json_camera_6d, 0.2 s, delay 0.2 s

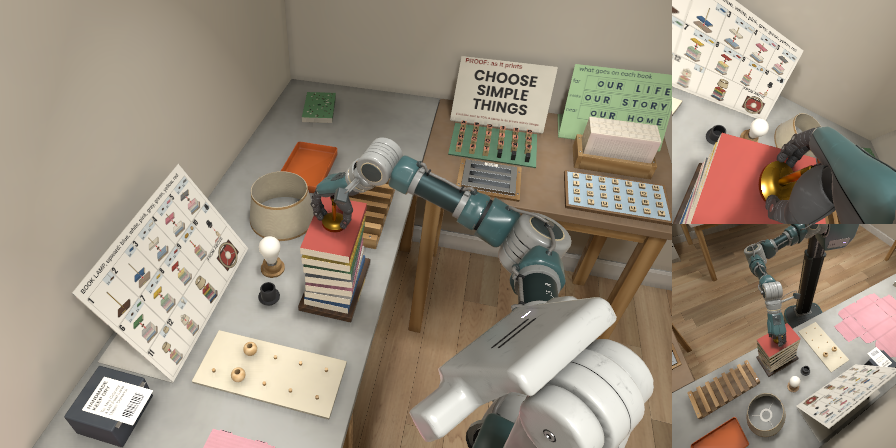R -6 -12 1188, 2 72 69, -81 -40 44, 43, tips 16 20 124, 24 77 125, 6 79 126, -10 43 56, -22 41 51. Base. Camera 1054, -1 -72 -69
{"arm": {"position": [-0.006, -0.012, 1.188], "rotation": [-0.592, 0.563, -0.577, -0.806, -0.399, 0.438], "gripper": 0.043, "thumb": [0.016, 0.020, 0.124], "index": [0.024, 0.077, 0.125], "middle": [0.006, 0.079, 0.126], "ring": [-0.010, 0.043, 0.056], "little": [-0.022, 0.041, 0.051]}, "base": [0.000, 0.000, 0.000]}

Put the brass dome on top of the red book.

{"arm": {"position": [-0.005, -0.011, 1.190], "rotation": [-0.592, 0.563, -0.577, -0.806, -0.397, 0.440], "gripper": 0.041, "thumb": [0.016, 0.019, 0.124], "index": [0.024, 0.076, 0.125], "middle": [0.006, 0.078, 0.126], "ring": [-0.011, 0.042, 0.056], "little": [-0.022, 0.041, 0.052]}, "base": [0.000, 0.000, 0.000]}
